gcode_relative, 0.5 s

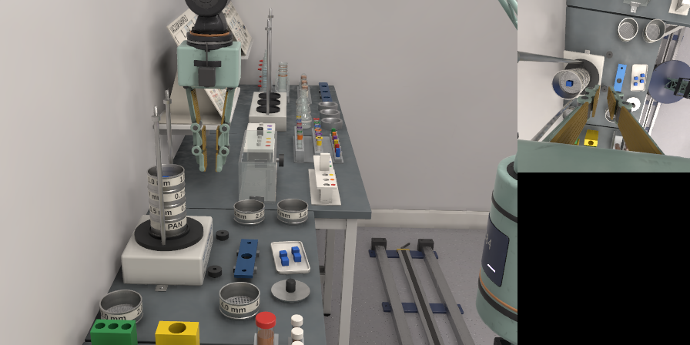R 738 -32 252, 1 0 -100, -100 0 -1, 21. Camera 594 1161 703, 3 -93 -37, -100 -4 0

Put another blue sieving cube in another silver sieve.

G91 G1 X-75.6 Y8.0 Z-79.6 A-0.1 B0.1 C1.8 S21.0
